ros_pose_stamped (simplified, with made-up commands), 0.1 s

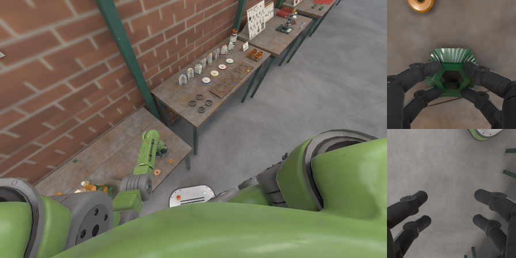R 167 -503 318, 0 0 -100, 58 81 0, 57, tips 18 -37 146, 18 36 147, -18 36 146, -18 -36 147. L 447 184 31, 0 0 -100, -36 93 0, 25, tips 19 20 145, 18 -20 145, -18 -20 145, -18 21 145. Base. Camera 96 -10 948, 48 -7 -87, -15 -99 0
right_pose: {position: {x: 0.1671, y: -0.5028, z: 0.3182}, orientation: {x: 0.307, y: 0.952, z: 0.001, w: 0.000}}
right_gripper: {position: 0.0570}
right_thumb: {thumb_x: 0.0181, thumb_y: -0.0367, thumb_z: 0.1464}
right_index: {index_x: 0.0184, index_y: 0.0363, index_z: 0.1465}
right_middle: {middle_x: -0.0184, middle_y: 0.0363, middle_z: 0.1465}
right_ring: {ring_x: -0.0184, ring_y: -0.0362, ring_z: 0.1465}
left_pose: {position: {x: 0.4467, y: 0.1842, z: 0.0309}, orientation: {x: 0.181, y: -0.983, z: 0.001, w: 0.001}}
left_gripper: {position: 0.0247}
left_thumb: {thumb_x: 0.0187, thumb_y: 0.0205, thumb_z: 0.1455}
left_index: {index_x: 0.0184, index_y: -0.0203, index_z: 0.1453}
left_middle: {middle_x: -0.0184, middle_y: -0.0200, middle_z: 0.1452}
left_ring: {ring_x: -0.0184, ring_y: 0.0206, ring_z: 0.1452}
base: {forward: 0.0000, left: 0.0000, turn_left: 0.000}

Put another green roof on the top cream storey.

right_pose: {position: {x: 0.1668, y: -0.5027, z: 0.3185}, orientation: {x: 0.307, y: 0.952, z: 0.001, w: 0.000}}
right_gripper: {position: 0.0574}
right_index: {index_x: 0.0184, index_y: 0.0364, index_z: 0.1465}
right_middle: {middle_x: -0.0184, middle_y: 0.0371, middle_z: 0.1465}
right_ring: {ring_x: -0.0184, ring_y: -0.0372, ring_z: 0.1466}
left_pose: {position: {x: 0.4412, y: 0.1766, z: 0.0684}, orientation: {x: 0.177, y: -0.984, z: 0.003, w: 0.002}}
left_gripper: {position: 0.0099}
left_thumb: {thumb_x: 0.0187, thumb_y: 0.0070, thumb_z: 0.1400}
left_index: {index_x: 0.0184, index_y: 0.0007, index_z: 0.1373}
left_middle: {middle_x: -0.0184, middle_y: 0.0000, middle_z: 0.1372}
left_ring: {ring_x: -0.0184, ring_y: -0.0004, ring_z: 0.1372}
base: {forward: 0.0001, left: 0.0003, turn_left: 0.000}
